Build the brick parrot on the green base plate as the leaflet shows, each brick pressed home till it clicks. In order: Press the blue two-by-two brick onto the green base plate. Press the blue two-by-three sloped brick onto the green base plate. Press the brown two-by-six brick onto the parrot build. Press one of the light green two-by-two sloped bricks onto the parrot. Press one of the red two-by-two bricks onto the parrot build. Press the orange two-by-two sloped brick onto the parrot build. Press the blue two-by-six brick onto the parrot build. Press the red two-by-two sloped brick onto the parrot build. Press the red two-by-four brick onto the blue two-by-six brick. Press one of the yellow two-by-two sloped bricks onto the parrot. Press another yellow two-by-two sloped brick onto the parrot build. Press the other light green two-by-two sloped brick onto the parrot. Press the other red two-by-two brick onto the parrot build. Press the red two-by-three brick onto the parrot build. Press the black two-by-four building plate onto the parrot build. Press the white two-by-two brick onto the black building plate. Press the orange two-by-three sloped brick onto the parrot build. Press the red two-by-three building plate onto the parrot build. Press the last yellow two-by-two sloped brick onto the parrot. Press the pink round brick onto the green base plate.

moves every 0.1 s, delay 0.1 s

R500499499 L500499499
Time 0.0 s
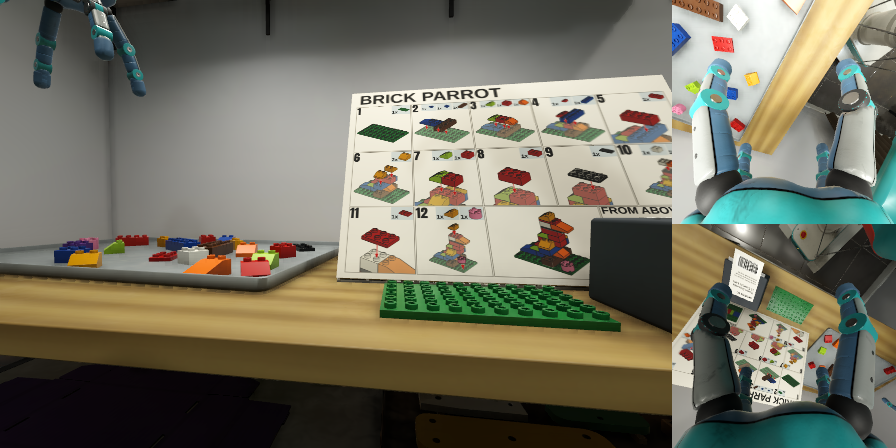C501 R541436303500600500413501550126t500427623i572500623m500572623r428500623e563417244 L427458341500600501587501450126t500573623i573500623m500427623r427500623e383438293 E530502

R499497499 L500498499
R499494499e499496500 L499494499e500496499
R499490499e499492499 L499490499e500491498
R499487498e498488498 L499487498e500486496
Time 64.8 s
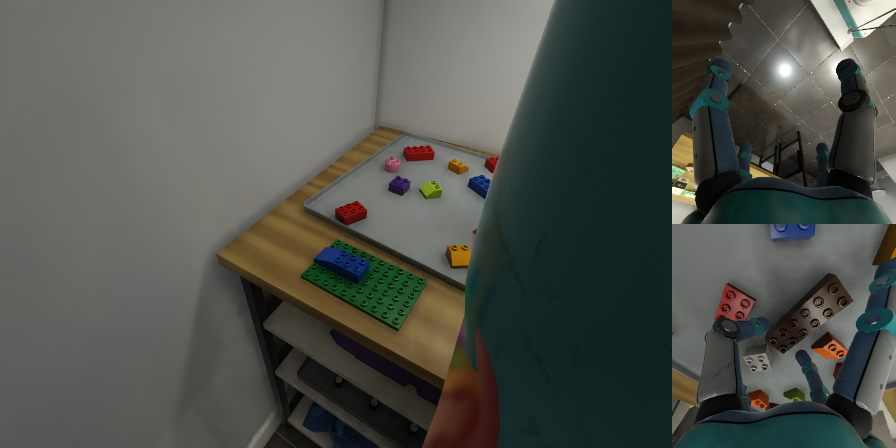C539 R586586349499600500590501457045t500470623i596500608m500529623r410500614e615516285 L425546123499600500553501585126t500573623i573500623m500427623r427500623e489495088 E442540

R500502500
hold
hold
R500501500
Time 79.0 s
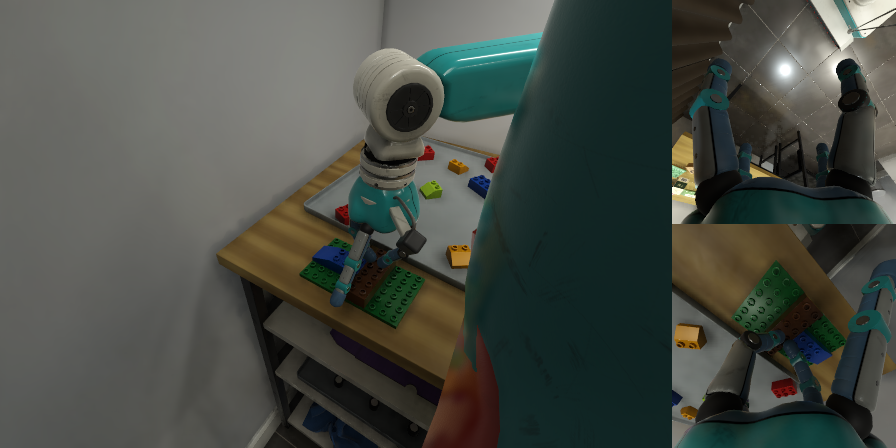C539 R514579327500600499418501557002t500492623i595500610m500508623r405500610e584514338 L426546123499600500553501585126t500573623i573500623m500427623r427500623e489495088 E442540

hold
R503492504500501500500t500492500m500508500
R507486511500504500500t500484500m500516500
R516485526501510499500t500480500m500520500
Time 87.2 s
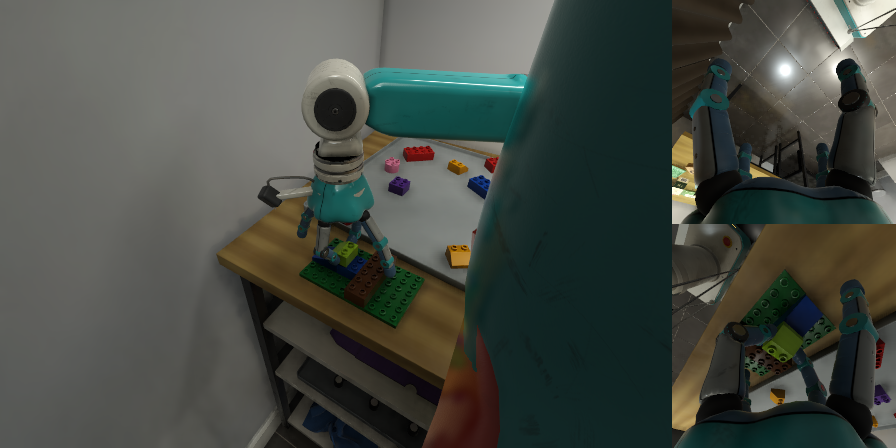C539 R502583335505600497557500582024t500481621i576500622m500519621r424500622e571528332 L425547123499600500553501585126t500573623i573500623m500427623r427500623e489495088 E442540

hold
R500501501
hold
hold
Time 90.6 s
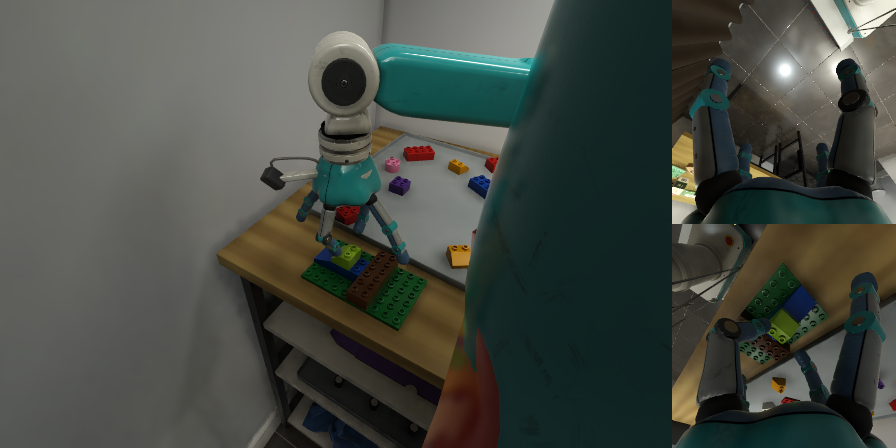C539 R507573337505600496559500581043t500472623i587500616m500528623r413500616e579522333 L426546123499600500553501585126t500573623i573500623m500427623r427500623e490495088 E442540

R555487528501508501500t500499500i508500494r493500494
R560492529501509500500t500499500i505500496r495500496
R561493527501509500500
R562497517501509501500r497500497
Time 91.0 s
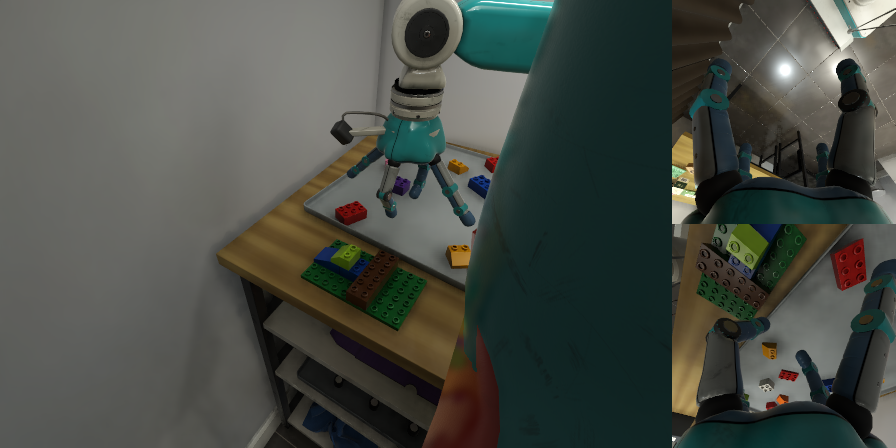C539 R531568349503600497568500573045t500471623i596500609m500529623r406500610e600509328 L425546123499600500553501585126t500573623i573500623m500427623r427500623e489495088 E442540

R564501507501510501500i501500499r499500498
R565504497501510500500i502500498r499500499
R566507491501510500500
R565508488501510500500r498500498
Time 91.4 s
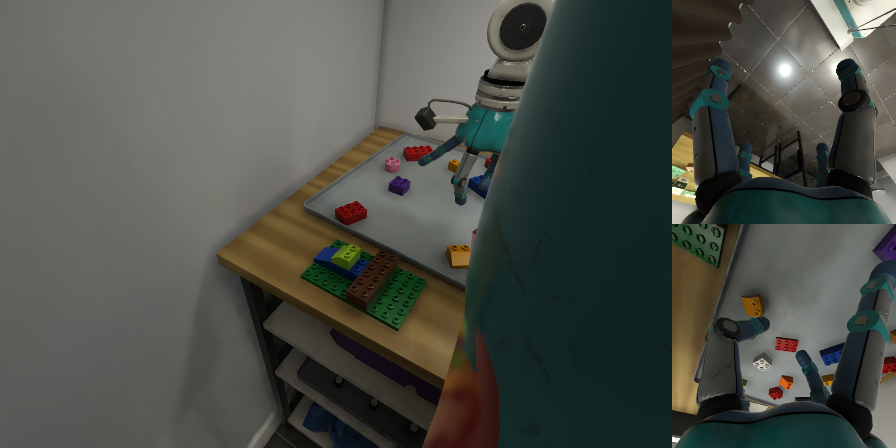C539 R558569351501600498578500562046t500470623i595500610m500530623r406500611e617500310 L425546123499600500553501585126t500573623i573500623m500427623r427500623e489495088 E442540

R566507488501510500500r497500497
R565507488501509500500e514498445
R565507488501509500500e503517439
R561507489501509500500r498500498e492528443
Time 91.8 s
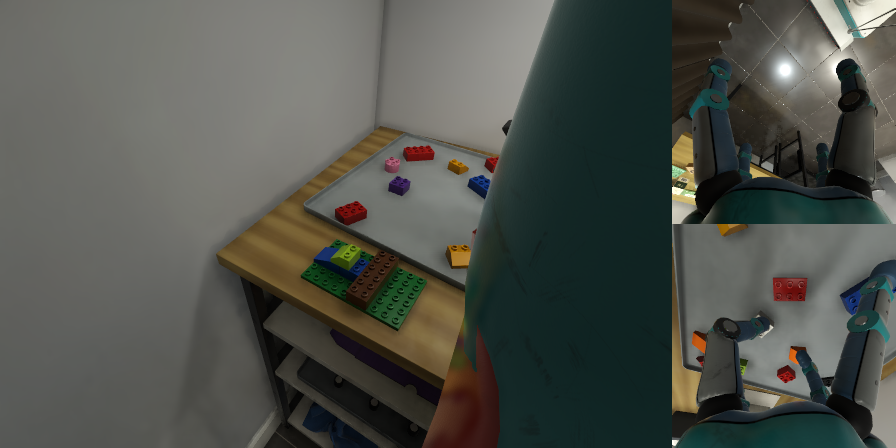C539 R586572346500600499586500551046t500470623i595500610m500530623r406500611e624499286 L425546123499600499553501585126t500573623i573500623m500427623r427500623e489495088 E442540

R558507489500509500500e485530454
R548506491500507500500e484526468
R539505492500506500500e486521479
R529503494501504500500e489516487
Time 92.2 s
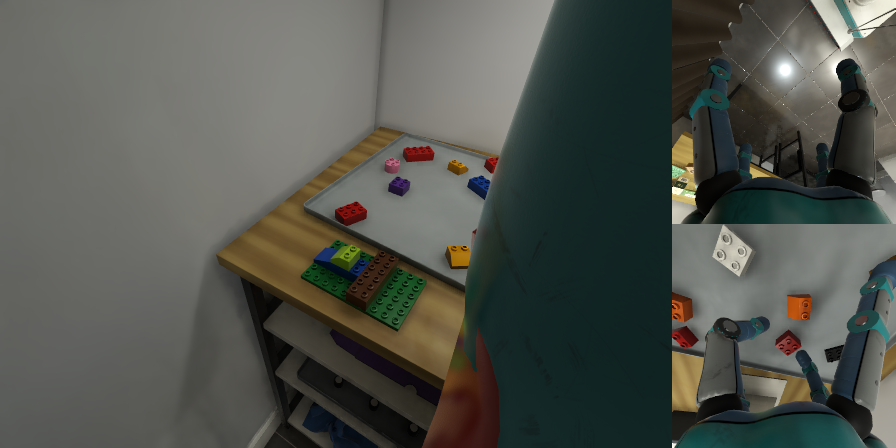C539 R609575342499600500592501540046t500470623i595500610m500530623r407500611e618510271 L425547123499600500553501585126t500573623i573500623m500427623r427500623e489495088 E442540

R521502496501503499500r498500498e494508493
R511500499500502499500
R503499500
Rr498500498
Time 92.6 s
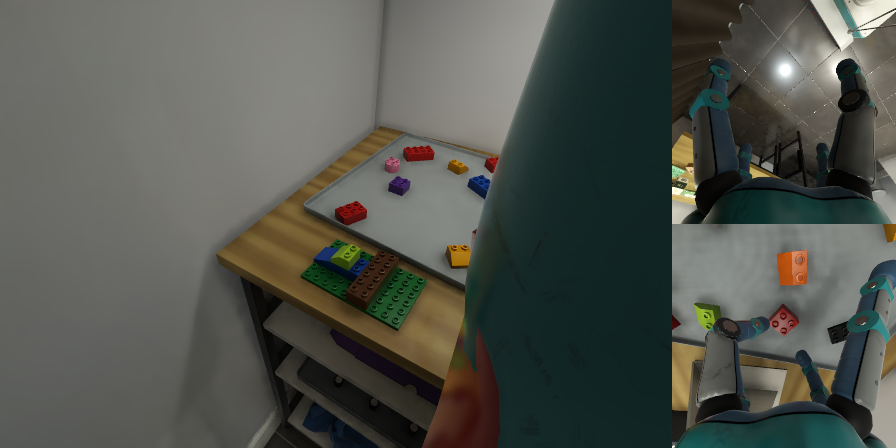C539 R617576340500600500593500536046t500470623i595500610m500530623r407500612e616512269 L425546123499600500553501585126t500573623i573500623m500427623r427500623e489495088 E442540

hold
R499500500r498500498
R499506501500499500500r498500498
R498513501r498500498
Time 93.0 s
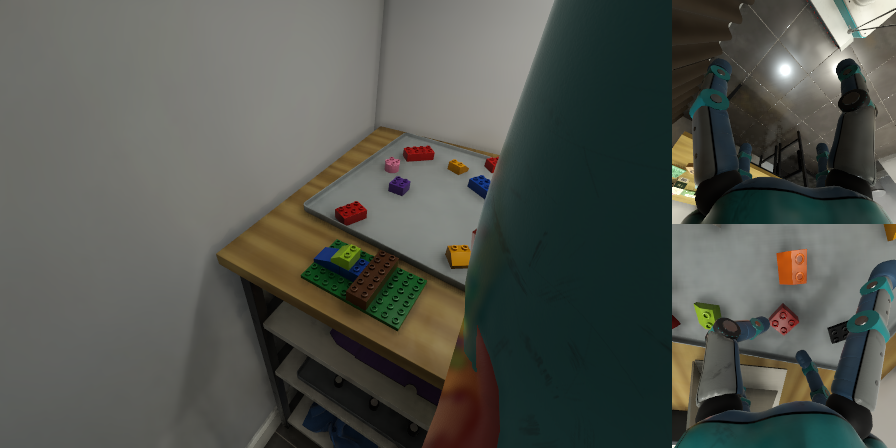C539 R617577340500600500593500536046t500470623i595500610m500530623r409500613e616512269 L425547123499600500553501585126t500573623i573500623m500427623r427500623e489495088 E442540

R498519500500499500500
R499521500
R500517500
R500511501
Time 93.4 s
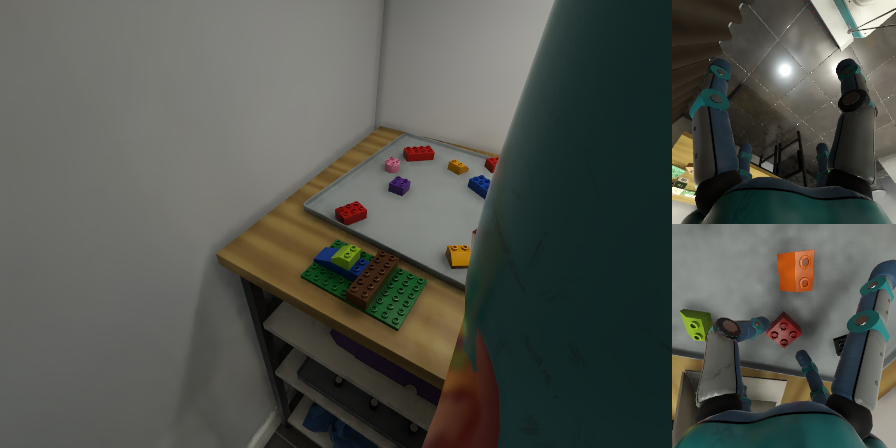C539 R616585340500600500593500538046t500470623i595500610m500530623r410500614e614516270 L425547123499600500553501585126t500573623i573500623m500427623r427500623e489495088 E442540

R500505500
hold
R500500500
hold
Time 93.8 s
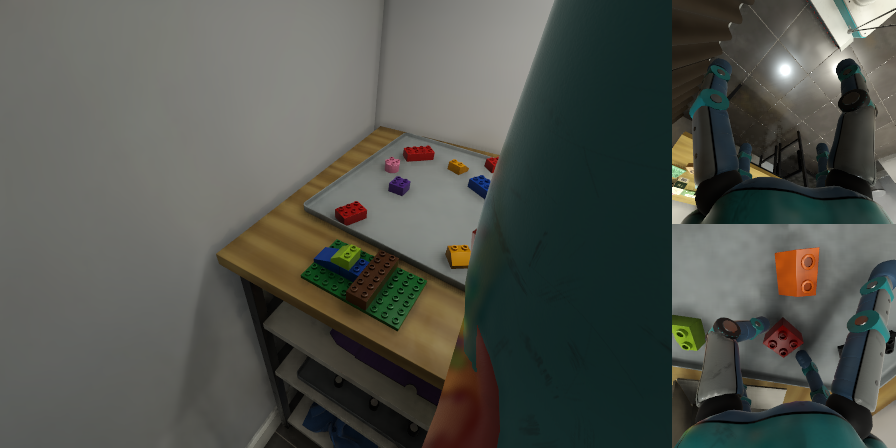C539 R616587340500600500593500538046t500470623i595500610m500530623r410500614e613516270 L425547123499600500553501585126t500573623i573500623m500427623r427500623e489495088 E442540

hold
hold
Rt500504500m500496500r494500495
hold
Rt500504500
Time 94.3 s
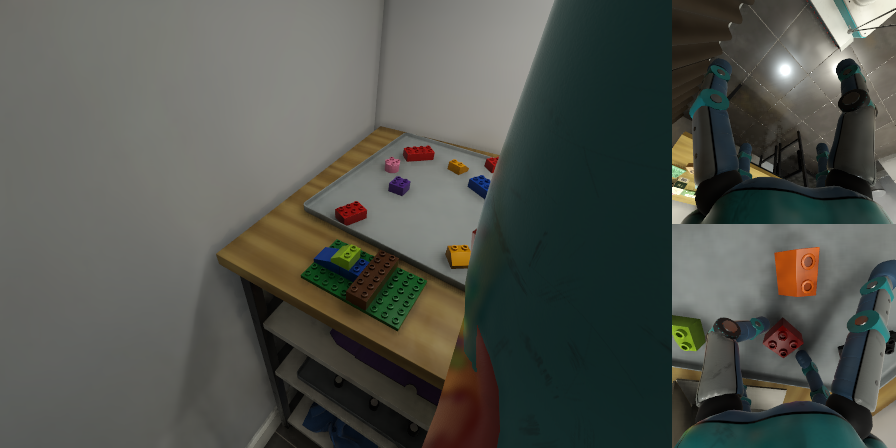C539 R617587340500600500593500538042t500472623i595500610m500528623r408500612e613516270 L425547123499600500553501585126t500573623i573500623m500427623r427500623e489495088 E442540

Rt500504500m500496500r497500497
Rt500504500m500496500
Rt500504500
Rt500504500m500496500
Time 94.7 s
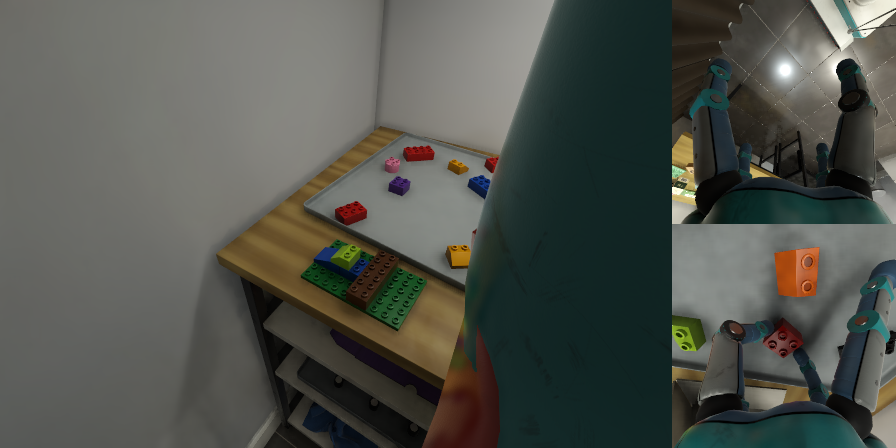C539 R617587340500600500593500538033t500477623i595500610m500524623r406500611e613516270 L425547123499600500553501585126t500573623i573500623m500427623r427500623e489495088 E442540

Rt500504500m500496500
Rt500502500m500496500
Rt500508496i500500499m500488495r498500498
Rt500517490i498500502m500476486r501500500
Rt500524485i496500504m500467477r503500502
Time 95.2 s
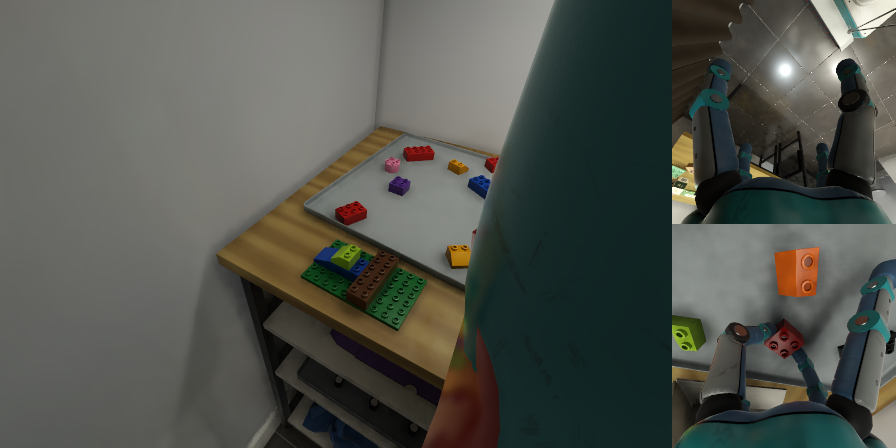C539 R617587340500600500593500538027t500480623i594500611m500521623r407500612e613516270 L425547123499600500553501585126t500573623i573500623m500427623r427500623e489495088 E442540

R499493500i495500504m500468478r504500503
R499483500i495500504r503500502
R493472501500499500500t500522487i495500504r502500501
R481463503500497500500
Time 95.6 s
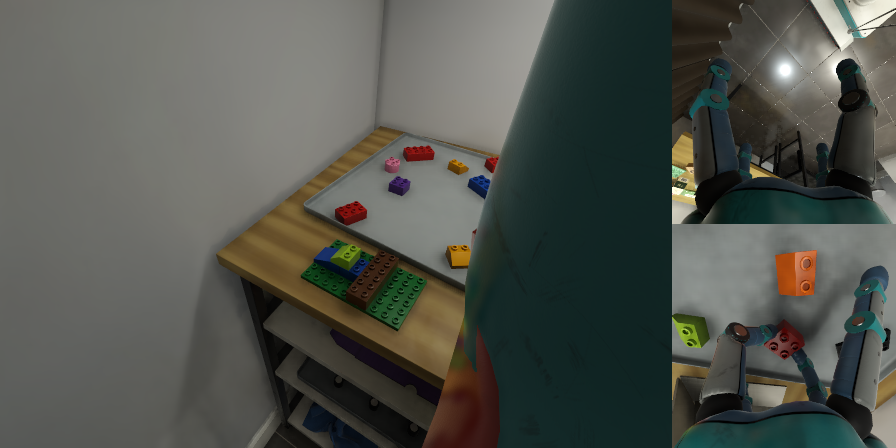C539 R616583340500600500593500538025t500482622i588500615m500520622r415500617e615514269 L425546123499600500553501585126t500573623i573500623m500427623r427500623e489495088 E442540

R463465506500494500500
R447477508499492500500
R436487510499490500500i499500501r497500498
R433490510500490500500
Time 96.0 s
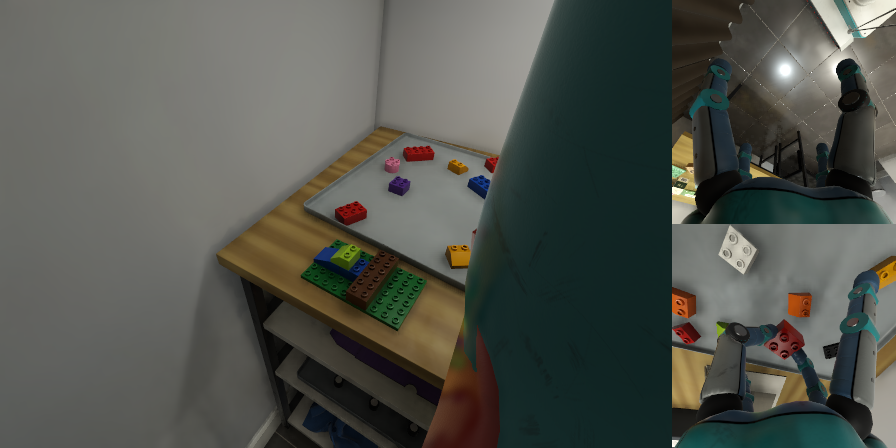C539 R598571343500600500589500546025t500482622i586500617m500520622r418500620e615515275 L425547123499600500553501585126t500573623i573500623m500427623r427500623e489495088 E442540

R433490510500490500500
R433490510500490500500
R433490511500490500500e486510547
R433490510500490500500e491497557
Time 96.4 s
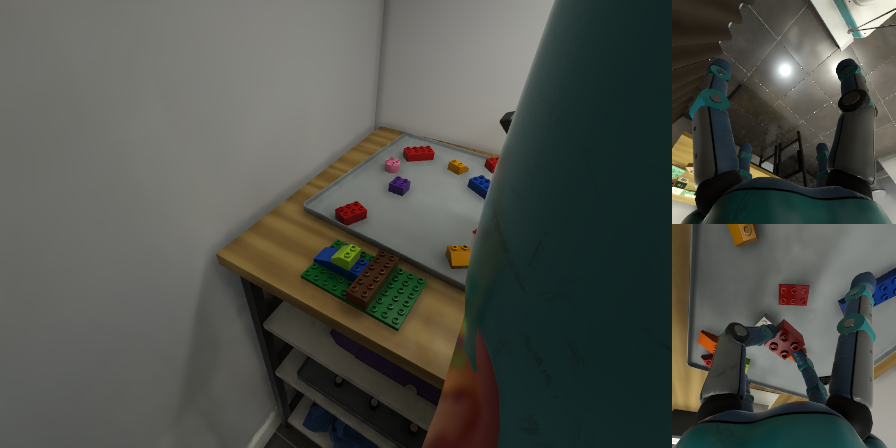C539 R569567347500600500581500559025t500482622i584500618m500520622r418500619e609521291 L425547123499600500553501585126t500573623i573500623m500427623r427500623e489495088 E442540

R433492503500490500500e490490561
R434496493499490501500e481496553
R437500482499490501500e475501545
R439503472500490501500e471505538
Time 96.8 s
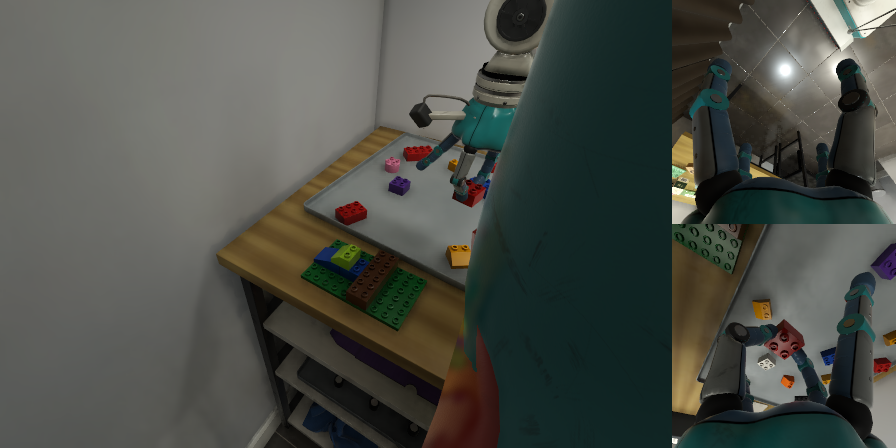C539 R541565347500600500571500571025t500482622i584500618m500520622r418500619e602519314 L426546123499600500553501585126t500573623i573500623m500427623r427500623e489495088 E442540

R444505468500491500500e466509532
R448506469500491500500e461514524
R457509474500493501500e465510521
R467513480500495501500e473509513
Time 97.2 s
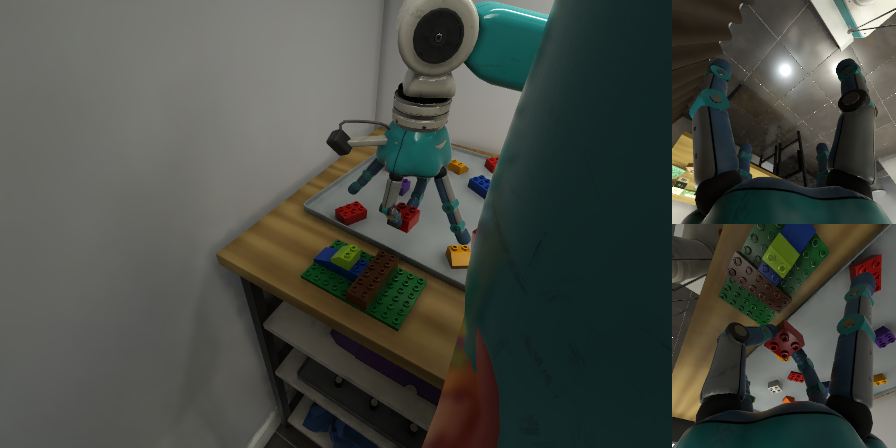C539 R517568334501600500561499580025t500482622i584500618m500520622r417500619e587524326 L426547123499600500553501585126t500573623i573500623m500427623r427500623e489495088 E442540

R481515489499497500500
R492515495
R499511498
R500506499500500501500
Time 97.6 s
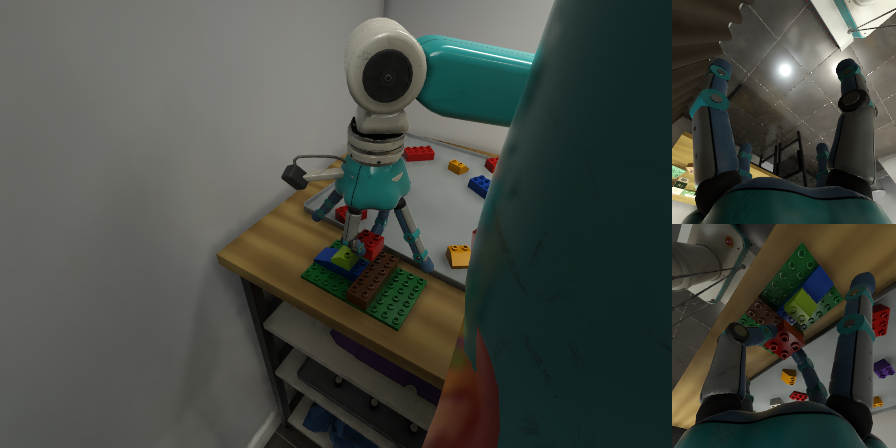C539 R510575329501600500558500582025t500482622i584500618m500520622r417500619e582526327 L426547123499600500553501585126t500573623i573500623m500427623r427500623e489495088 E442540

hold
hold
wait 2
R501500500
R502501499501499501500
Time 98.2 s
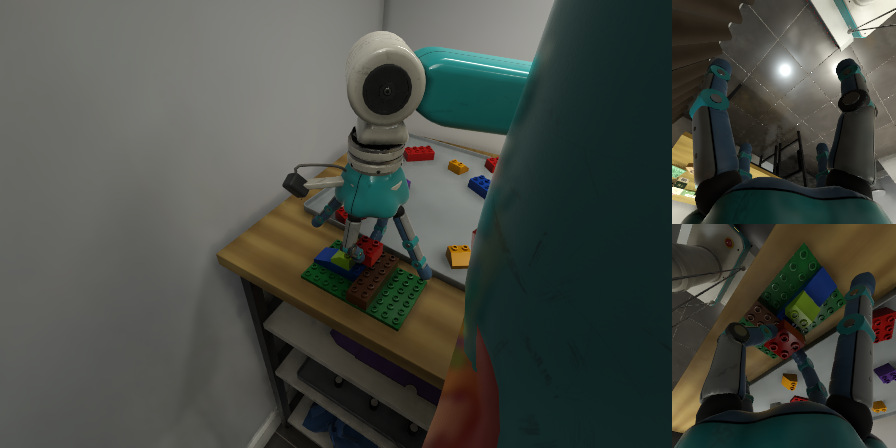C539 R510576329500600500558500582025t500482622i584500618m500520622r417500619e582527326 L425547123499600500553501585126t500573623i573500623m500427623r427500623e489495088 E442540

R502503499
R500504499
R500505500
R499504501
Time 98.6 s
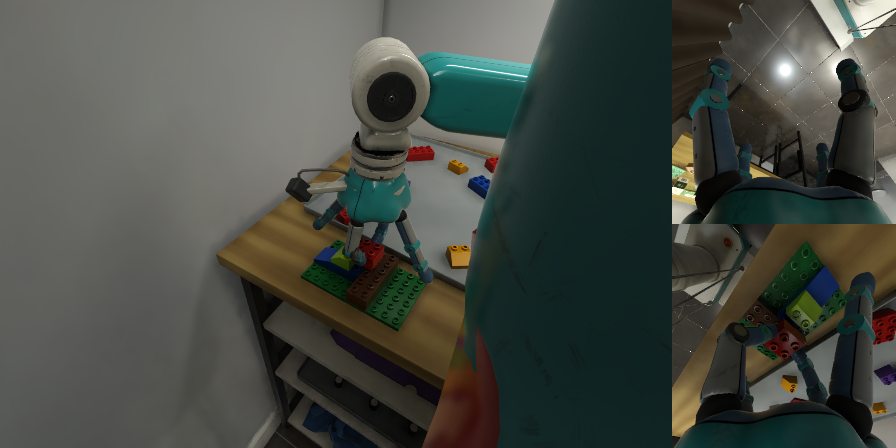C539 R511578329499600501557500582025t500482622i584500618m500520622r417500619e583527325 L425547123499600500553501585126t500573623i573500623m500427623r427500623e489495088 E442540

R499504501
R498504500
R499503500
R499503501
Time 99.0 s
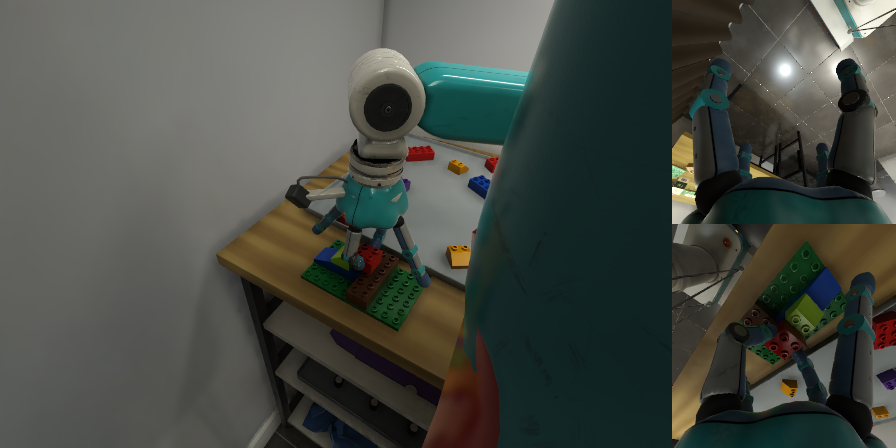C539 R510580329499600501557500582025t500482622i584500618m500520622r417500619e583527325 L425547123499600500553501585126t500573623i573500623m500427623r427500623e489495088 E442540

R499503501
R499502500
R500501500
R500501500
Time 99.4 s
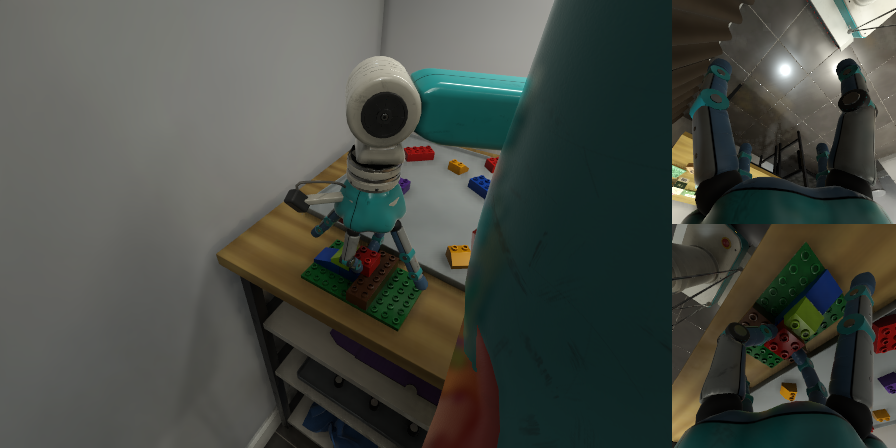C539 R510581329499600501557500582025t500482622i584500618m500520622r417500619e582528325 L426547123499600500553501585126t500573623i573500623m500427623r427500623e489495088 E442540

R500502500
R500504500
R500505500
R501507500
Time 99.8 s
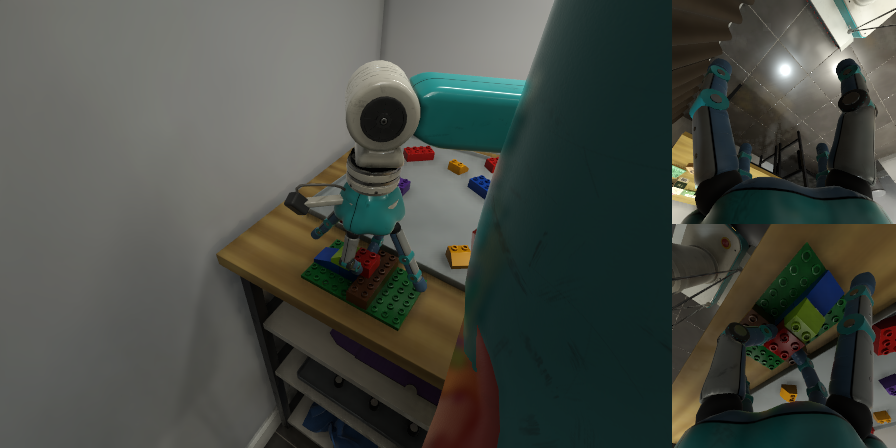C539 R510582330499600501557500582025t500482622i584500618m500520622r417500619e582528324 L425547123499600500553501585126t500573623i573500623m500427623r427500623e489495088 E442540

R501508500
R500508500
R500510500
R500499501500500500500
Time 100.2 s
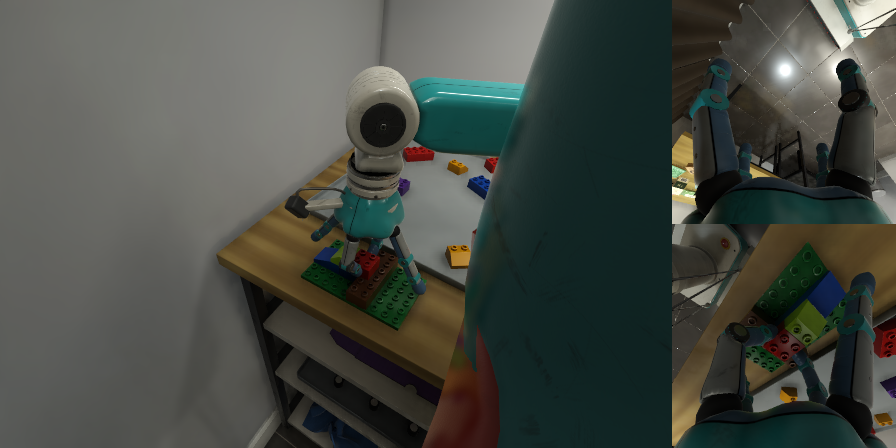C539 R510583330499600501557500582025t500482621i584500618m500521621r417500619e582528324 L425547123499600500553501585126t500573623i573500623m500427623r427500623e489495088 E442540

hold
R500501501
hold
hold
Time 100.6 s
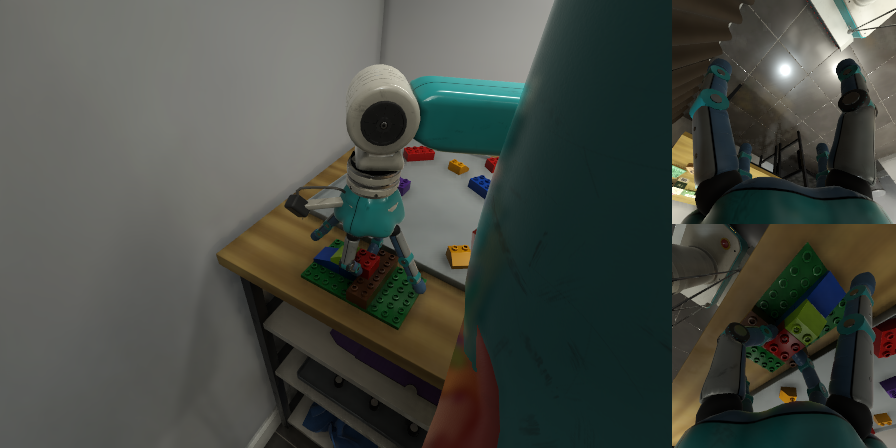C539 R510583330498600501557500582025t500482621i584500618m500521621r417500619e582528324 L426547123499600500553501585126t500573623i573500623m500427623r427500623e489495088 E442540

hold
R501500499t500519489m500472484r499500499
R501499498t500508496m500487495r499500500
R500498498500500499500t500499500i501500500m500500501
R500497499t500498500m500501500r499500499
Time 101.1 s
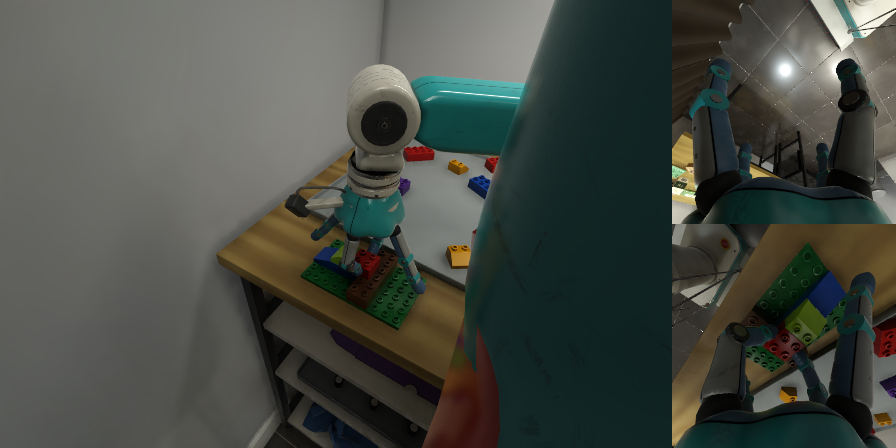C539 R510583329499600501557500582026t500482622i584500618m500521622r417500619e582528324 L426547123499600500553501585126t500573623i573500623m500427623r427500623e489495088 E442540

R500496500t500497500m500502500
R500494500t500497500m500503499r501500501
R500486500t500493501i505500497m500506500r495500497
R502478503500498500500i508500494r491500494
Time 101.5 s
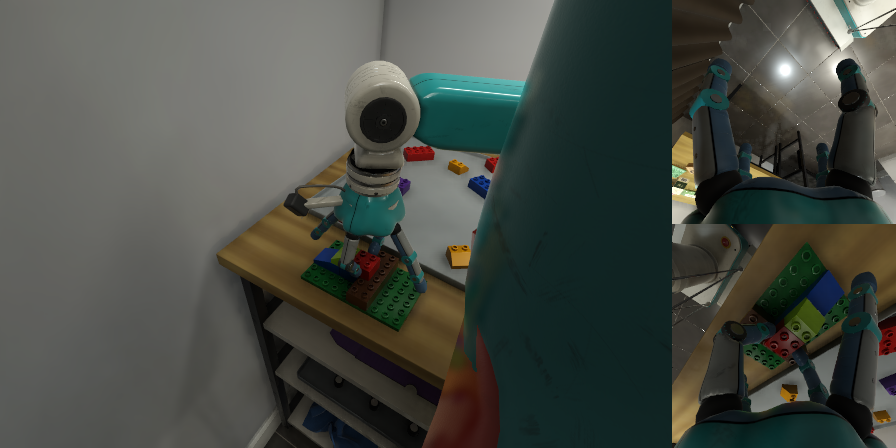C539 R510581329499600501557500582033t500477622i584500618m500524622r417500618e582528325 L426547123499600500553501585126t500573623i573500623m500427623r427500623e489495088 E442540

R511472515500486500500t500495501i508500494m500504501r491500493
R521471529499472500500i507500494r493500494
R530478540499462500500t500498500i505500496r494500495
R533487545500457500500i504500497r494500495
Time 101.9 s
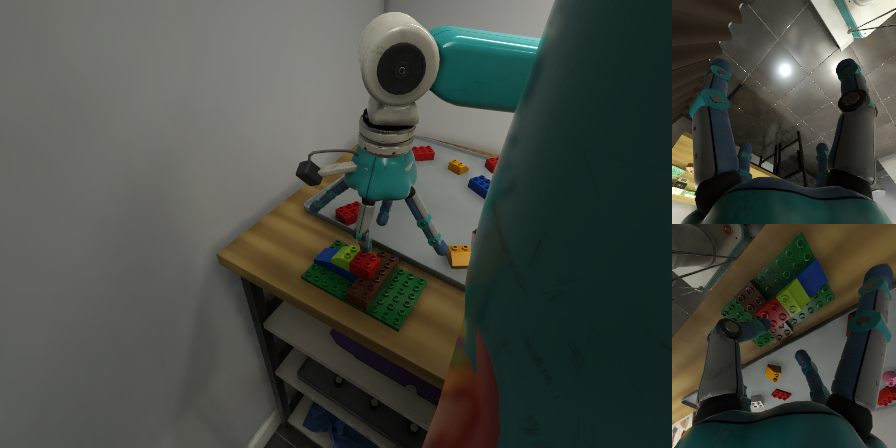C539 R516570337499600500532500595044t500472623i593500611m500529623r410500614e590514333 L426547123499600500553501585126t500573623i573500623m500427623r427500623e489495088 E442540

R535495547500454500500m500501500
R534500546500454500500
R535505547500453499500
R535509546500453499500i501500499r499500499
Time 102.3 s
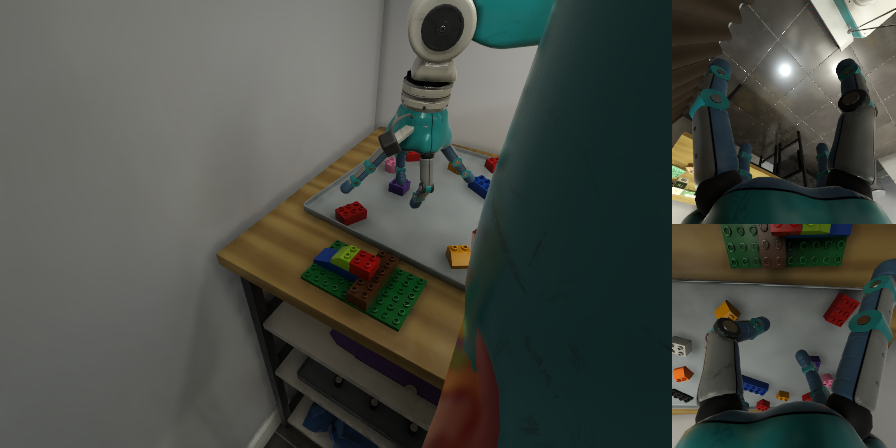C539 R531569357499600499466501594045t500471623i595500609m500530623r404500609e598495339 L425547123499600500553501585126t500573623i573500623m500427623r427500623e489495088 E442540

R533511543500456500500
R530510540501459500500
R526508534501465500500
R521506528501472500500
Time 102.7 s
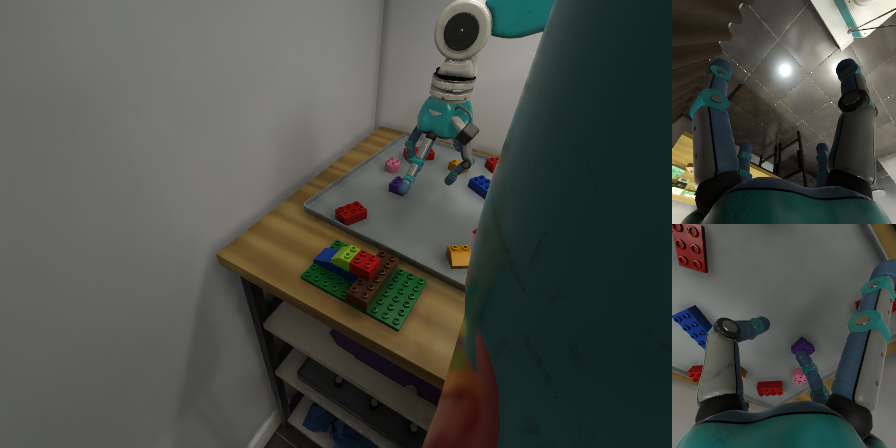C539 R545574376501600499417501556046t500471623i595500610m500530623r405500610e598488340 L425547123499600500553501585126t500573623i573500623m500427623r427500623e489495088 E442540

R515505520501479500500
R510503513500485500500
R506501507
R502499502500498500500
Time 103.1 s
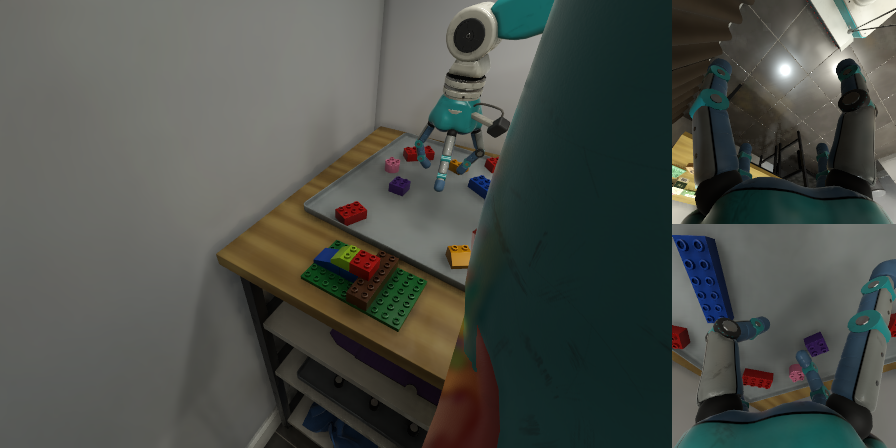C539 R551576384500600499405501531046t500471623i595500610m500530623r405500610e598488341 L425547123499600500553501585126t500573623i573500623m500427623r427500623e489495088 E442540

R500499500
hold
B499500500
B493500500
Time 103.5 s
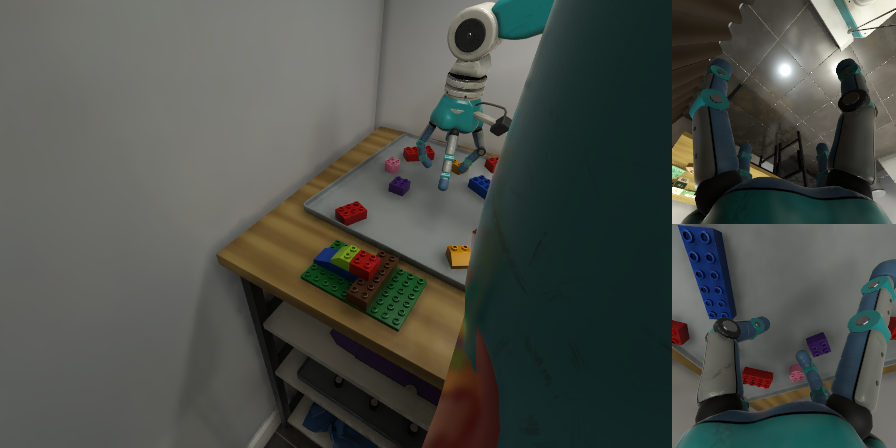C539 R551576384500600499405501531046t500471623i595500610m500530623r405500610e598489341 L426547123499600500553501585126t500573623i573500623m500427623r427500623e489495088 E442540

B482500500
B470500500
B458500500
B449500500
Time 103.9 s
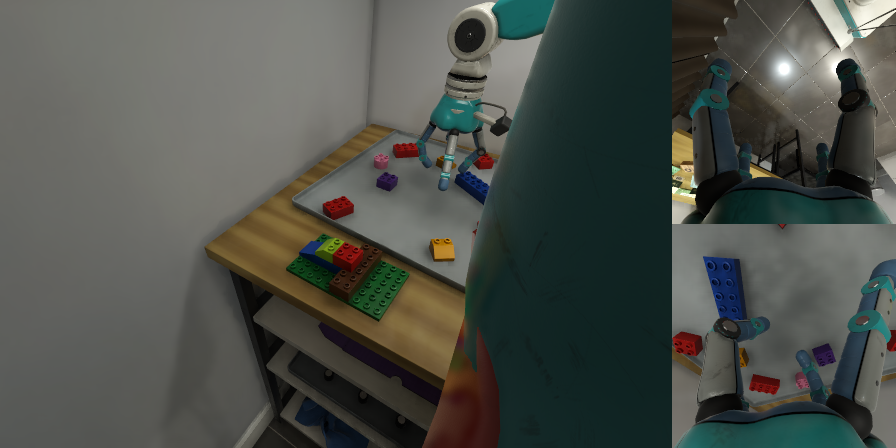C539 R551576384501600499405501531046t500471623i595500610m500530623r405500610e598489341 L426547123499600499553501585126t500573623i573500623m500427623r427500623e490495088 E442540

B441500500
B438500500
B437500500
B439500500
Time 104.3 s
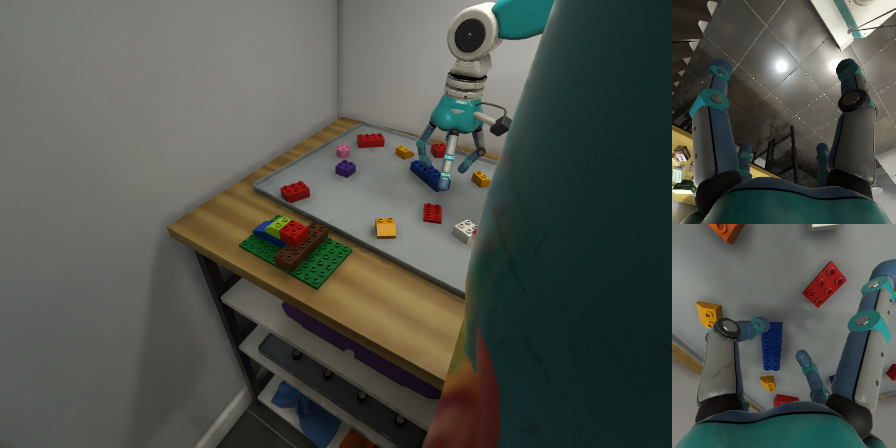C539 R551576384500600499405500531046t500471623i595500610m500530623r405500610e597489341 L425547123499600500553501585126t500573623i573500623m500427623r427500623e489495088 E442540

B443500500
B452500500
B463500500
B474500500
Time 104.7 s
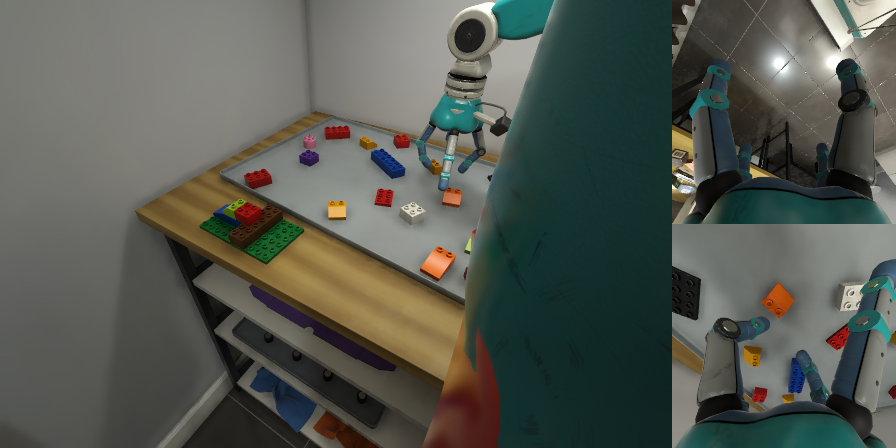C539 R550576384500600500405500531046t500471623i595500610m500530623r405500610e597489341 L425547123499600500553501585126t500573623i573500623m500427623r427500623e489495088 E442540

B488500500
hold
R497500501500500499500
R499499500
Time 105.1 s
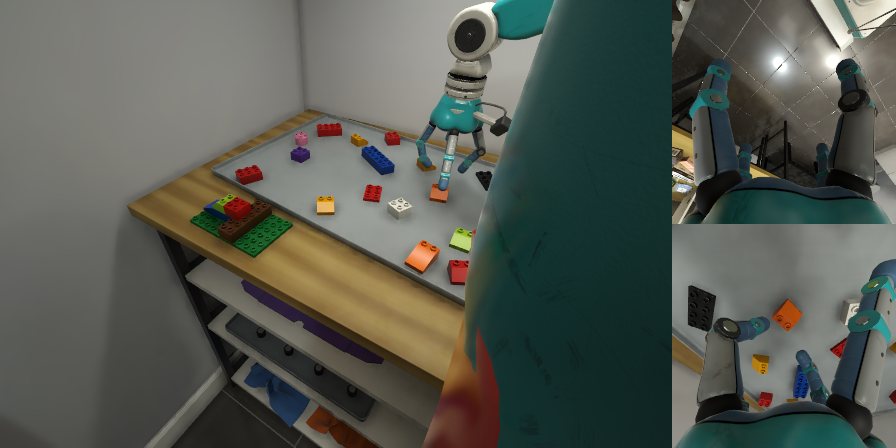C539 R551576384501600499405501531046t500471623i595500610m500530623r405500610e598489341 L426547123499600500553501585126t500573623i573500623m500427623r427500623e490495088 E442540

hold
hold
hold
R501507499500501500500 B500500500
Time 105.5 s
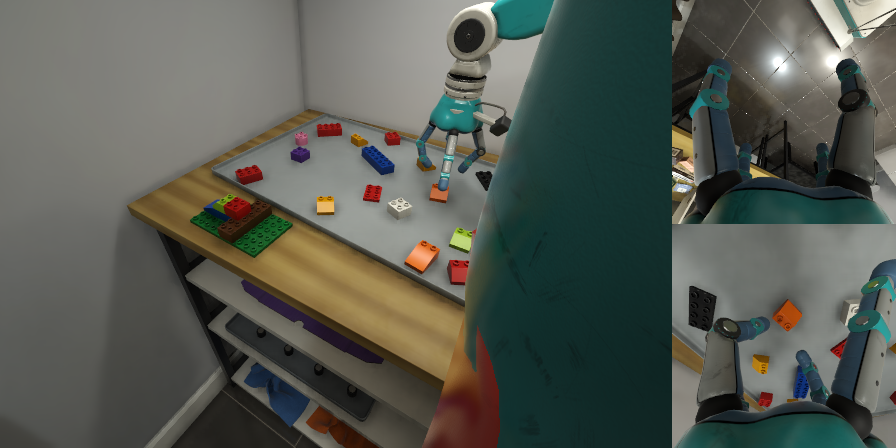C539 R551576384501600500405501531046t500471623i595500610m500530623r405500610e598488341 L426547123499600500553501585126t500573623i573500623m500427623r427500623e489495088 E442540

R503514498
R503520498501501500500
R501522499
R500519499
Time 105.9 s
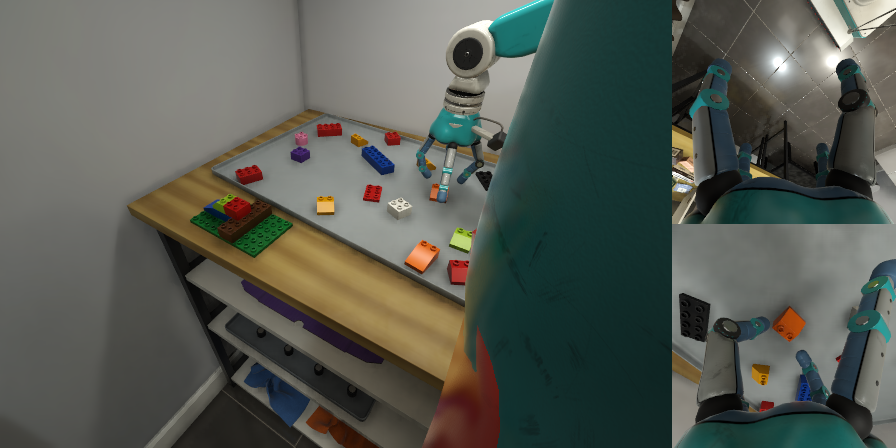C539 R551584383501600500405501532046t500471623i595500610m500530623r405500610e596494340 L425547123499600500553501585126t500573623i573500623m500427623r427500623e489495088 E442540

R500512500
R501506500
hold
hold
